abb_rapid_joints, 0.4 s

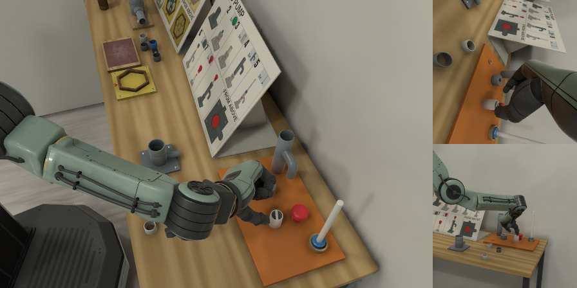R joints 18 30 55 50 -69 -131, 754 -60 86, 61 -1 -79, 3 100 1, 23, tips 19 27 149, 20 86 150, 8 52 89, -13 48 79. Torso joints 745. Base. Camera 668 -426 745, -2 63 -78, 100 4 0
MoveAbsJ [18.3,30.3,54.5,50.3,-69.3,-131.3], vmax, fine, tool0;
g_MoveTo 23.2;
Set_thumb [19.4,26.8,149.0];
Set_index [19.6,85.8,150.3];
Set_middle [8.4,52.3,89.1];
Set_ring [-13.4,48.1,79.4];
Set_torso [744.9];
Set_base [0.0,0.0,0.0];

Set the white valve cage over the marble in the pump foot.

MoveAbsJ [18.3,30.9,53.4,50.4,-68.7,-132.1], vmax, fine, tool0;
g_MoveTo 23.4;
Set_thumb [19.5,26.5,149.1];
Set_index [19.5,86.0,150.3];
Set_middle [8.3,52.3,89.1];
Set_ring [-13.5,48.2,79.0];
